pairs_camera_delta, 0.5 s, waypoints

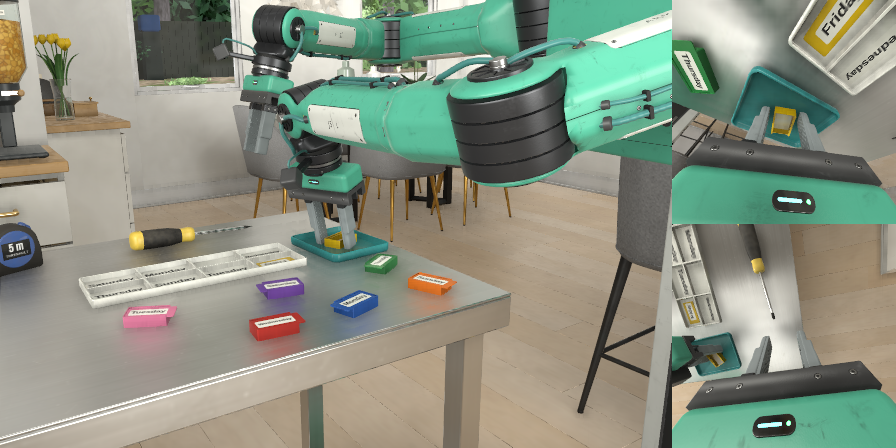R -141 -138 1094, -21 97 12, -52 -21 83, 38. L -1 21 966, 17 88 45, -82 -13 55, 42. Camera 287, -2 -97 -26

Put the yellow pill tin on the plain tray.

R: position x=+0 y=+0 z=+0 rotation rx=+0.0 ry=+0.0 rz=+0.1 | L: position x=-10 y=-50 z=-25 rotation rx=+0.0 ry=+0.0 rz=+0.1
